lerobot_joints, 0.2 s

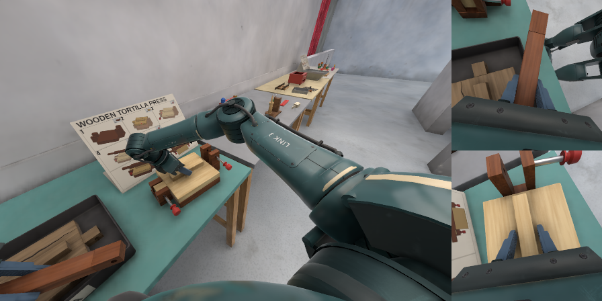R joints 95 5 -116 63 -99 95 136, 564 -136 72, 11 -56 -82, -98 -20 0, 42. L joints 29 61 -23 117 101 -91 123, 363 227 115, -9 -55 -83, -99 16 0, 34. Torso joints 351. Base. Head -31 37. Camera 104 -45 493, 68 -42 -60, -52 -85 0
{"right_j1.pos": 94.5, "right_j2.pos": 5.0, "right_j3.pos": -115.8, "right_j4.pos": 63.3, "right_j5.pos": -98.6, "right_j6.pos": 94.9, "right_j7.pos": 136.4, "right_grip.pos": 38, "left_j1.pos": 28.8, "left_j2.pos": 61.4, "left_j3.pos": -23.0, "left_j4.pos": 117.0, "left_j5.pos": 100.8, "left_j6.pos": -91.2, "left_j7.pos": 122.7, "left_grip.pos": 31, "t1.pos": 350.9, "forward.pos": 0.0, "left.pos": 0.0, "turn_left.pos": 0.0, "pan.pos": -31.5, "tilt.pos": 36.7}

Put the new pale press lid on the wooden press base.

{"right_j1.pos": 94.9, "right_j2.pos": 4.5, "right_j3.pos": -115.5, "right_j4.pos": 63.1, "right_j5.pos": -98.1, "right_j6.pos": 95.6, "right_j7.pos": 136.3, "right_grip.pos": 38, "left_j1.pos": 28.8, "left_j2.pos": 61.5, "left_j3.pos": -23.0, "left_j4.pos": 117.0, "left_j5.pos": 101.0, "left_j6.pos": -91.2, "left_j7.pos": 122.7, "left_grip.pos": 21, "t1.pos": 350.9, "forward.pos": 0.0, "left.pos": 0.0, "turn_left.pos": 0.0, "pan.pos": -31.4, "tilt.pos": 36.7}
